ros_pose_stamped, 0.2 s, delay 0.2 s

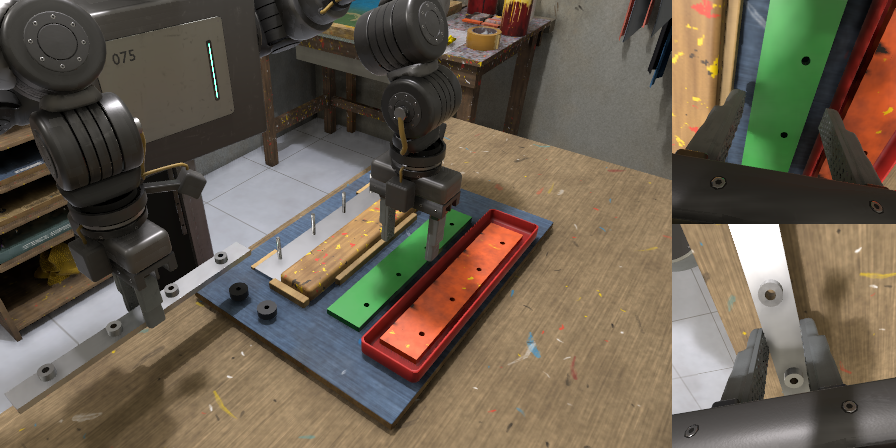R 447 -225 90, 0 0 -100, 99 15 0, 27. L 544 119 55, 0 0 -100, 99 15 0, 62. Camera 904 -339 507, -60 54 -59, 67 74 -2
right_pose: {position: {x: 0.4468, y: -0.2252, z: 0.0904}, orientation: {x: 0.652, y: 0.758, z: 0.000, w: 0.001}}
right_gripper: {position: 0.0272}
left_pose: {position: {x: 0.5437, y: 0.1188, z: 0.0550}, orientation: {x: 0.652, y: 0.758, z: -0.001, w: 0.000}}
left_gripper: {position: 0.0618}

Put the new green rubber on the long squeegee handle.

right_pose: {position: {x: 0.4467, y: -0.2251, z: 0.0911}, orientation: {x: 0.652, y: 0.758, z: 0.000, w: 0.001}}
right_gripper: {position: 0.0000}
left_pose: {position: {x: 0.5430, y: 0.1182, z: 0.0342}, orientation: {x: 0.652, y: 0.758, z: -0.001, w: 0.001}}
